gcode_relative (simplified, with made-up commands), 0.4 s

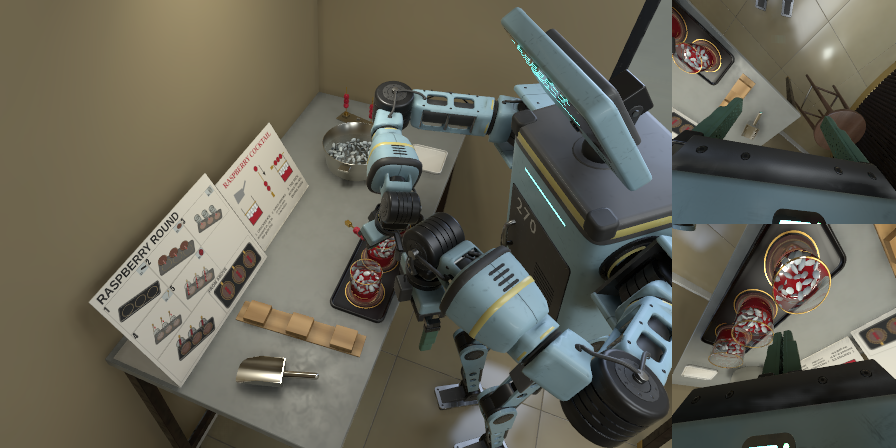R 423 -145 1017, 13 -35 -93, 93 36 0, 2. L 439 177 1188, 0 0 -100, 1 100 0, 110. Base. Camera 688 632 1970, -14 -66 -74, -98 20 1

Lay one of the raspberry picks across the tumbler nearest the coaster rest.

T1 G91 G1 X-10.3 Y29.0 Z-4.9 A-4.6 B-2.0 C15.8 S0.0
